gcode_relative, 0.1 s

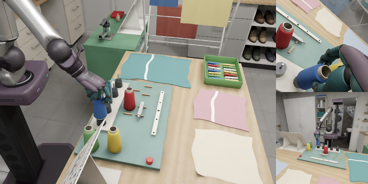R 459 -168 1050, 0 0 -100, 98 -22 0, 37, tips 15 22 124, 23 74 125, 6 74 125, -10 42 56, -22 42 51. Base. Camera 621 -857 1637, 0 78 -62, 100 1 1

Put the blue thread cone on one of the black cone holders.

G91 G1 X-0.7 Y0.3 Z-3.0 A0.0 B0.0 C0.0 S22.1
